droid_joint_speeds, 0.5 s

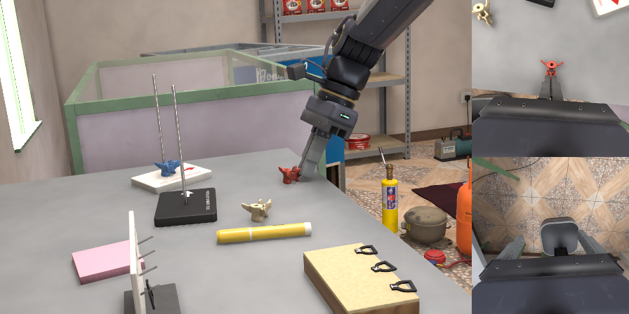R joints -44 49 -9 84 -11 60 44, 438 81 131, 0 0 -100, 0 -100 0, 110. L joints 7 61 -5 58 -50 60 -80, 634 395 19, 4 46 -89, 99 -11 0, 2. Torso joints 511. Camera -180 788 294, 92 -30 -26, -34 -94 -8

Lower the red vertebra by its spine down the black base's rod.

[0.00, 0.00, 0.00, 0.00, 0.00, 0.00, 0.00, 0.00, -0.01, -0.11, 0.01, 0.00, 0.03, 0.09, -0.07, 1.00, 0.000]
